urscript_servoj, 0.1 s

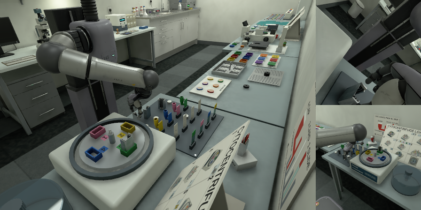R joints 98 43 63 97 -53 -86 -122, 383 -120 62, 0 0 -100, -97 23 0, 27, tips 12 12 104, 12 67 105, 5 37 62, -8 34 55. Torso joints 722. Base. Camera 854 -571 489, -52 67 -52, 81 59 -5
servoj([1.7104, 0.7419, 1.1003, 1.7013, -0.9235, -1.4949, -2.1253])
rq_move(168)
set_thumb([0.012, 0.012, 0.104])
set_index([0.012, 0.067, 0.105])
set_middle([0.005, 0.037, 0.062])
set_ring([-0.008, 0.034, 0.055])
set_torso([0.722])
set_base([0.000, 0.000, 0.0000])

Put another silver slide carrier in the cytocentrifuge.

servoj([1.6742, 0.7333, 1.0915, 1.6842, -0.9463, -1.4683, -2.1422])
rq_move(185)
set_thumb([0.012, 0.015, 0.104])
set_index([0.012, 0.062, 0.105])
set_middle([0.005, 0.036, 0.062])
set_ring([-0.008, 0.034, 0.054])
set_torso([0.723])
